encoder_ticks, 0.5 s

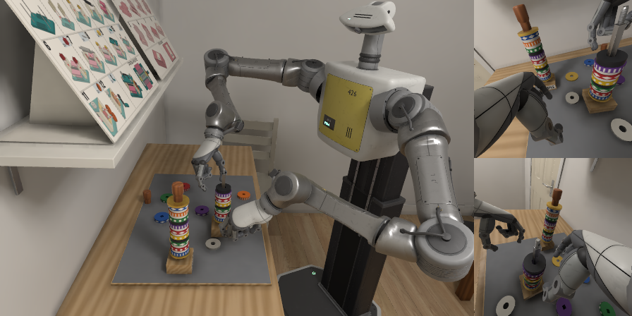R joints 81 57 -98 125 40 -39 93, 569 -32 1037, -17 30 -94, 91 41 -3, 41, tips 13 11 129, 16 90 131, 7 47 80, -11 43 71. L joints 35 57 -58 129 32 -61 79, 550 140 965, -9 -33 -94, -99 13 4, 39, tips 13 -13 128, 16 -89 129, 7 -47 80, -11 -43 71. Torso joints 815. Base. Camera 882 816 1569, -38 -82 -44, -92 40 5
2966,2693,938,3466,2499,1608,3106,41,13,11,129,16,90,131,7,47,80,-11,43,71,2450,2697,1393,3516,2408,1351,2943,39,13,-13,128,16,-89,129,7,-47,80,-11,-43,71,815,0,0,2048

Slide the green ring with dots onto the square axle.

2855,2778,971,3453,2385,1527,3272,41,12,11,129,16,89,131,7,47,79,-11,43,71,2448,2696,1394,3514,2407,1351,2942,39,13,-13,128,16,-89,129,7,-47,80,-11,-43,71,816,0,0,2048
